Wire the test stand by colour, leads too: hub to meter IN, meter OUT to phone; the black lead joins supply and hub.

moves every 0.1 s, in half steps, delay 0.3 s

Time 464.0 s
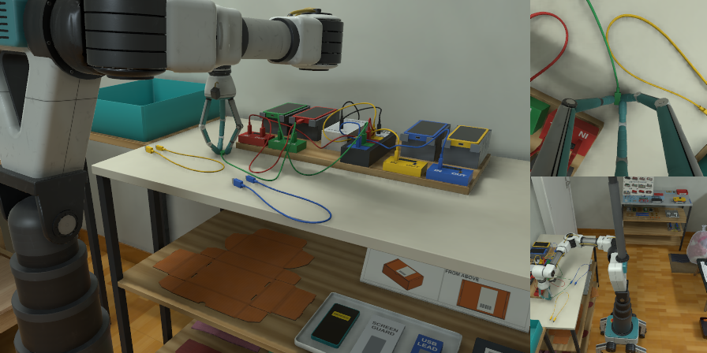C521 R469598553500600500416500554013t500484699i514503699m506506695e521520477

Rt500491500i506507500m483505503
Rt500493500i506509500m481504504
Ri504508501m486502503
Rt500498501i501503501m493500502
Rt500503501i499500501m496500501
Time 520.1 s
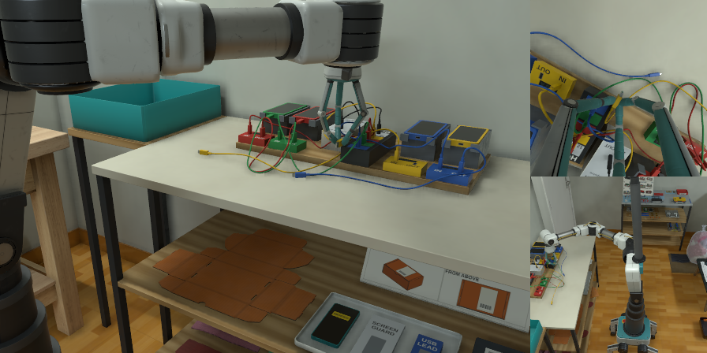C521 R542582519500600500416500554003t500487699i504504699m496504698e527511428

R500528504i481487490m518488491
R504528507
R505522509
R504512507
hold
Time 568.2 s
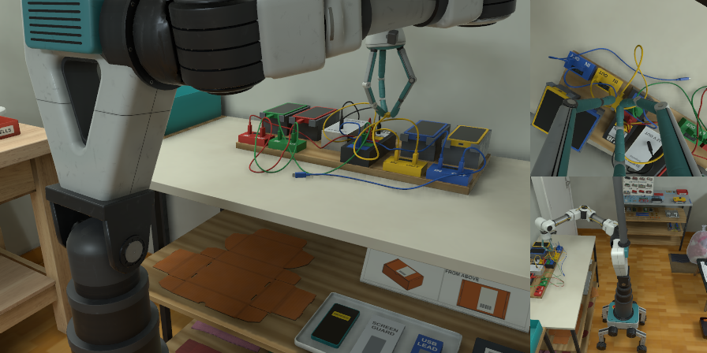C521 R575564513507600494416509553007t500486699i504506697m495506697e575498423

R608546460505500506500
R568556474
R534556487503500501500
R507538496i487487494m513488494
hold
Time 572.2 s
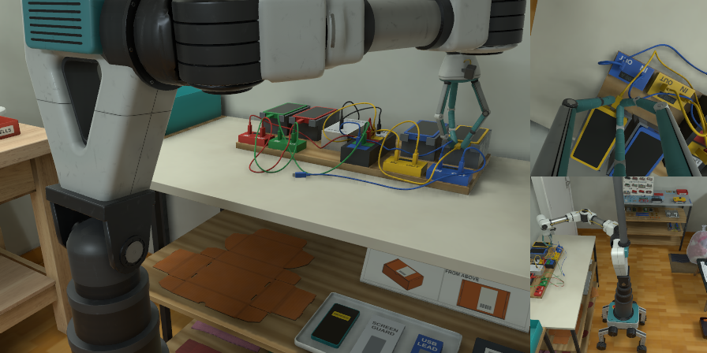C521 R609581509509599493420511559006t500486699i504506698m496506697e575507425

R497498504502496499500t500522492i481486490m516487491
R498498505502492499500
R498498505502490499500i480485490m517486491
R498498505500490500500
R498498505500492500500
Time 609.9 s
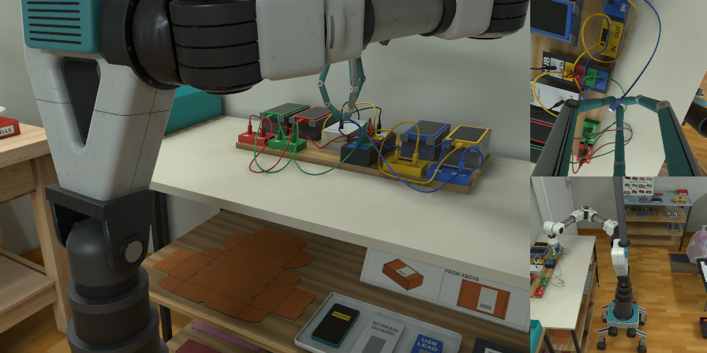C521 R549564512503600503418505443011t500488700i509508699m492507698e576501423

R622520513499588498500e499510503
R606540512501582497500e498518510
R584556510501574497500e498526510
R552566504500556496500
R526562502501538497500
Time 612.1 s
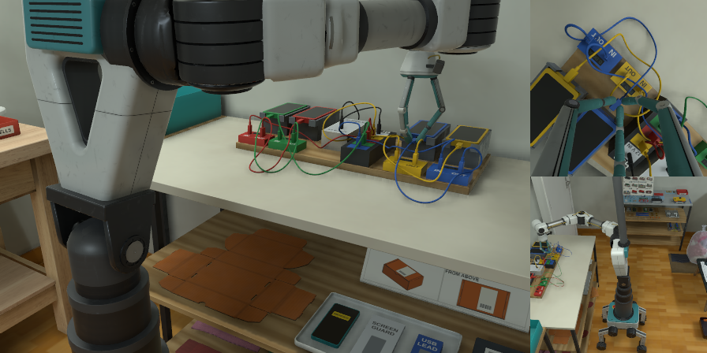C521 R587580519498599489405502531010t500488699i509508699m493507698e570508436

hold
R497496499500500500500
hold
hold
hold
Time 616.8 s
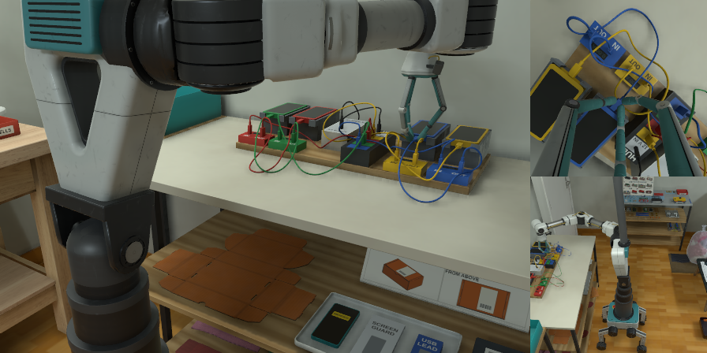C521 R589581522501600494407503536009t500489699i509508699m495508698e570508435

R501496506502498499500
R501496506502496499500
R502496508502496499500
hold
hold
hold
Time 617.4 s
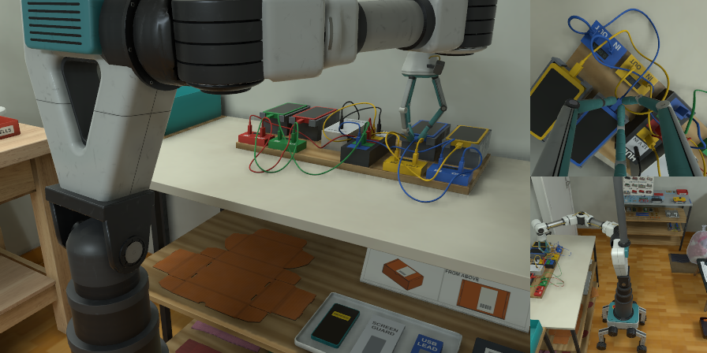C521 R589580522501600494406503534009t500489699i510508699m496508697e570508436

R497496504
R496496500
R494496497
R493496495
hold
Rt500519493i481486491m514486492
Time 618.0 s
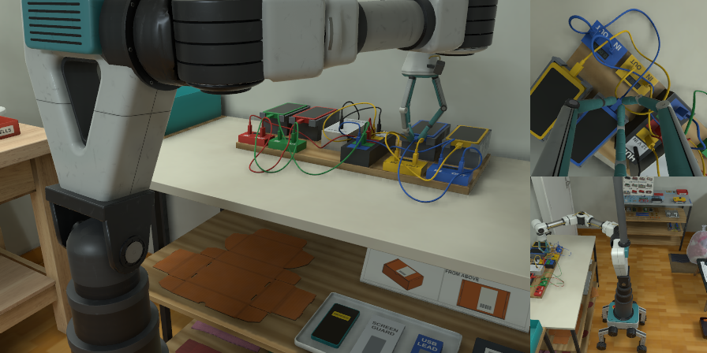C521 R589580522501600494406504534009t500489699i509508699m496508697e570508435

Rt500516494i485489493m510488494
hold
Rm511488494
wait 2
Rt500514495i487490494m509489495
R497498499t500507497i494494497m502493498
Rt500499500i503499500m494498501e497496506
Rt500496500i505500501m491500502
Ri506501501m491500502
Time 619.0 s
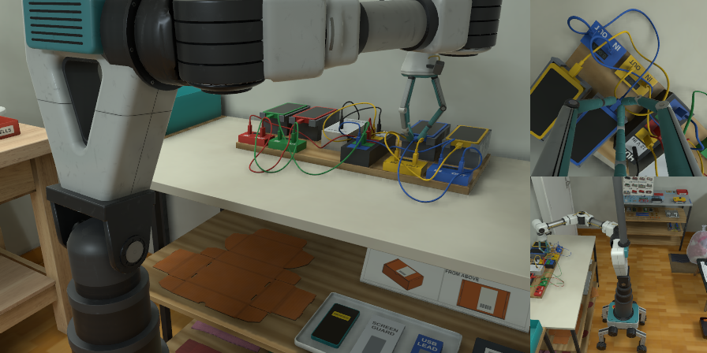C521 R588580521502600494406503534009t500488699i508508699m495508698e571508434

Rt500498500m493500501
Ri504500500m493501501
Ri501500500
R496498497m492501502
R494498497i499500500m492501502
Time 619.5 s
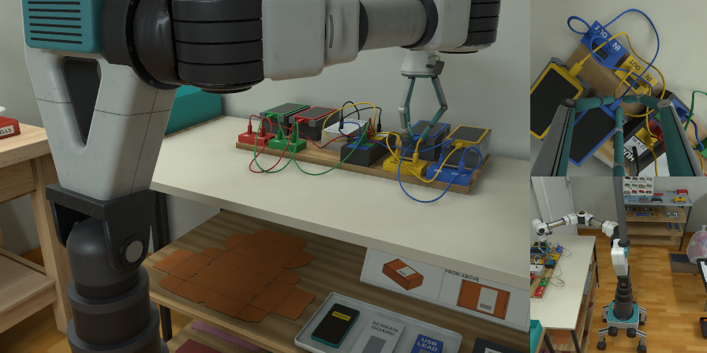C521 R588580521502600494406503534017t500484699i514508699m489507699e571507434

R493498495t500499500m490502502
R492498493m491503502
R492498493
Ri501500500m493504502
R495492498
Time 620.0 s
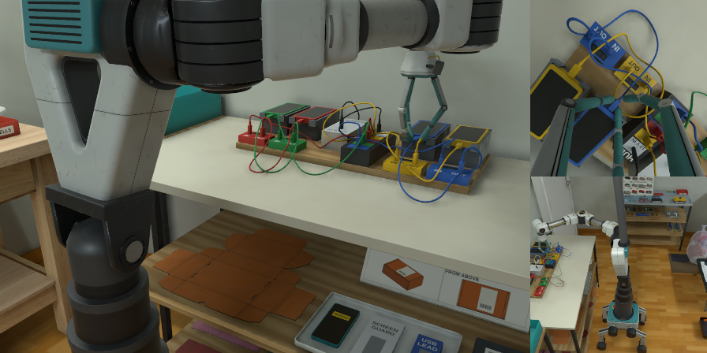C521 R588580521502600494406503534021t500483699i515508699m485507699e572507433

R495478498m496505502
R495460496t500494500i505503500m491509501
R495446494t500491500i508505500m489510500
R495430491m496504499
R494412492i503502500m502499499
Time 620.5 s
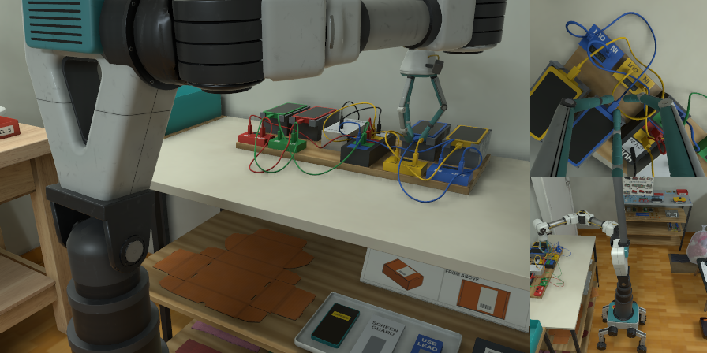C521 R587578520502600494406503534025t500482699i515509699m480509701e572506432

R494406492m505497499e495460503
R494416492e493458504
R495440494e494472505
hold
R496488497
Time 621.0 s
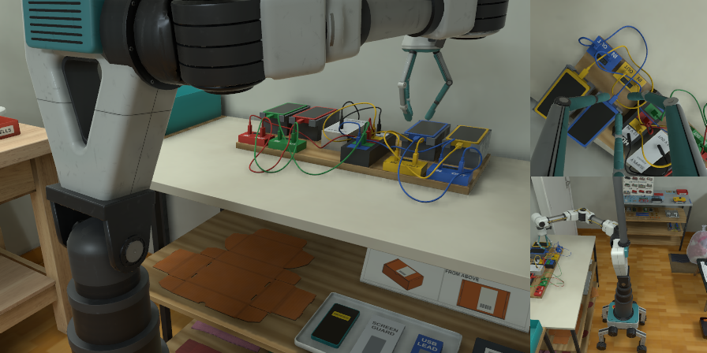C521 R587564519502600495406503534041t500474699i523513699m476514700e572500431

hold
hold
R480470492500498500500t500497500i503502500m498501500
R460450485500496500500t500491500i507504500m493504500
R424446467503490501500t500486500i512507500m488507500
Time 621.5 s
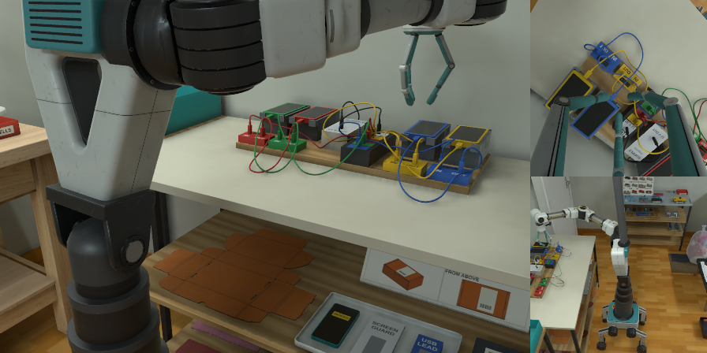C521 R586557518502600494406503534040t500474699i523513699m477513699e571496431

R391464451503488501500t500489500i510506500m490506500e520486456
R370482442504486503500e522490448
R362490439504484503500
R359492438504484503500
R359494438502484504500
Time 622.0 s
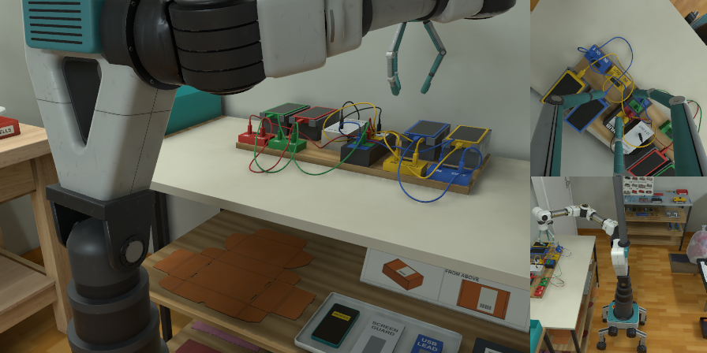C521 R573549512502600496404503528068t500459700i535520699m466520699e574493424

R370496442502486504500
R383496448502488504500e504496487
R406496459502490504500e501494493
R428496470501492502500e500490496
R457498482e500500500
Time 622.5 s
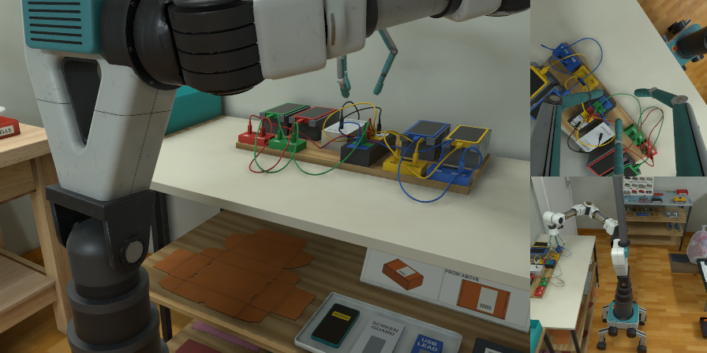C521 R543548500501600499402502517069t500459700i536521699m465521699e576492418

Re503502496
hold
hold
hold
R497498499
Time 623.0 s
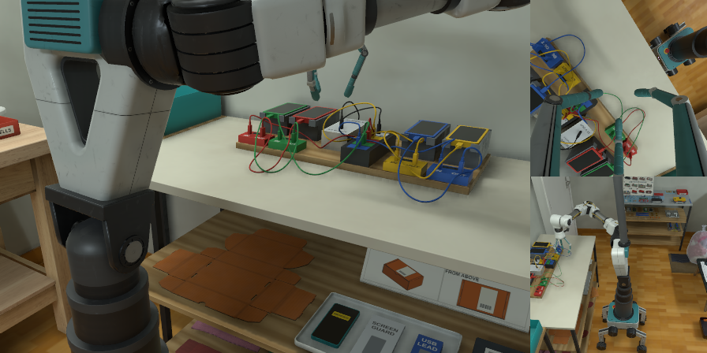C521 R531548496501600500401501513069t500459700i536521699m465521699e576491417

hold
hold
hold
hold
hold
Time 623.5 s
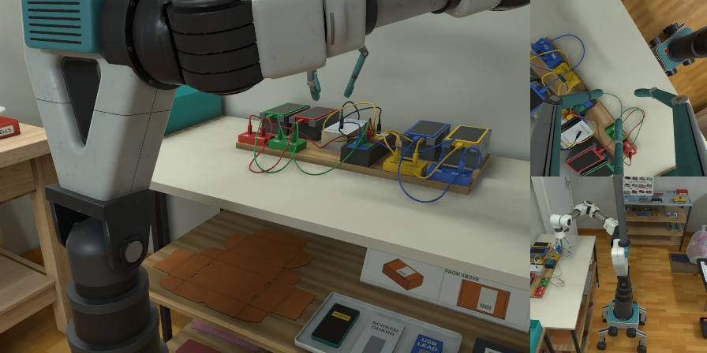C521 R531548495500600500401500513069t500459700i536521699m465521699e576490417

hold
hold
hold
hold
hold
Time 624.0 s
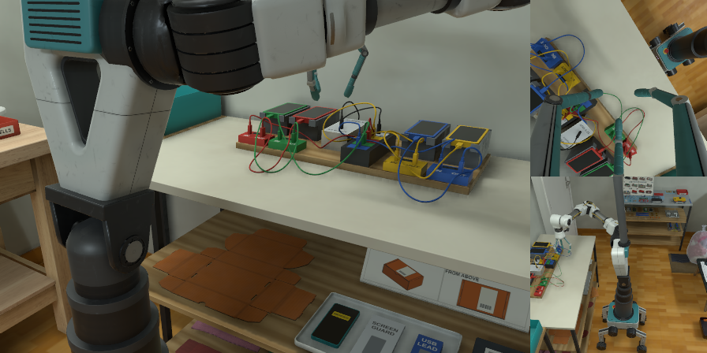C521 R531548495500600500401500513069t500459700i536521699m465521699e576490417

done
